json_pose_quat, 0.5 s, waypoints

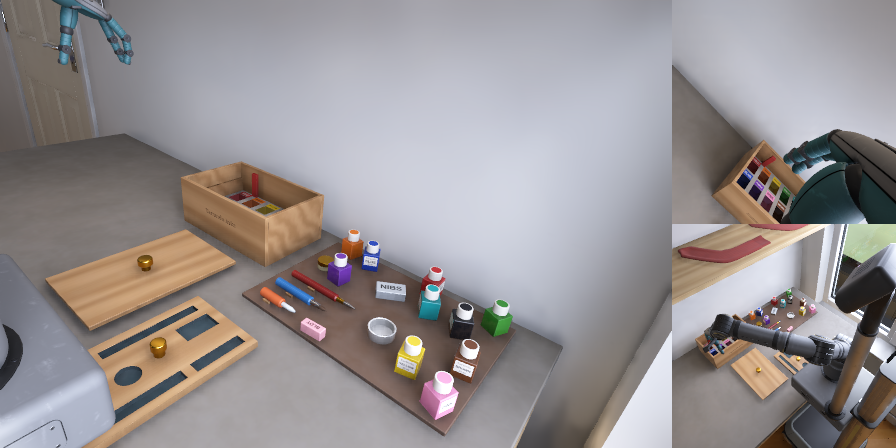R 403 390 357, 0 0 -100, 100 0 0, 81, tips 13 -10 103, 18 89 104, 3 90 105. Base. Camera 84 -421 472, 70 55 -46, 65 -75 9
{"arm": {"position": [0.403, 0.390, 0.357], "rotation": [0.001, 0.707, 0.707, -0.001], "gripper": 0.081, "thumb": [0.013, -0.010, 0.103], "index": [0.018, 0.089, 0.104], "middle": [0.003, 0.090, 0.105]}, "base": [0.000, 0.000, 0.000]}

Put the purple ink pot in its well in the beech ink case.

{"arm": {"position": [0.402, 0.389, 0.358], "rotation": [0.001, 0.707, 0.707, 0.000]}, "base": [0.038, 0.022, 0.000]}
